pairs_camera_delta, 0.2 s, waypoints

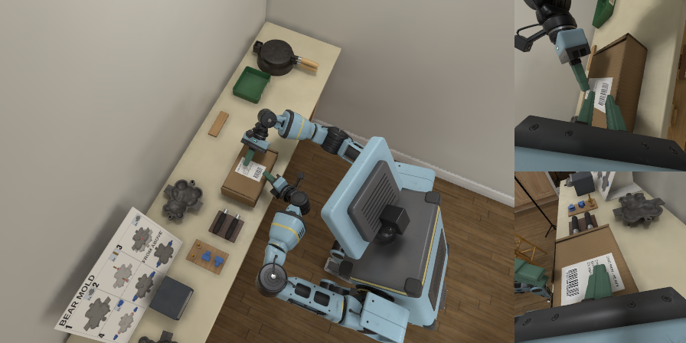R -47 -36 1446, -42 87 26, -87 -46 16, 0. L 41 18 1415, -59 -49 65, 38 54 75, 20. Base. Camera 1399, 4 -42 -91

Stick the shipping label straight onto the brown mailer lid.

R: position x=+23 y=+12 z=+1 | L: position x=-1 y=+29 z=-22 rotation rx=+1.5 ry=+2.7 rz=-2.6 grip=+11 | base forward=+0 left=+0 turn_left=+0.0
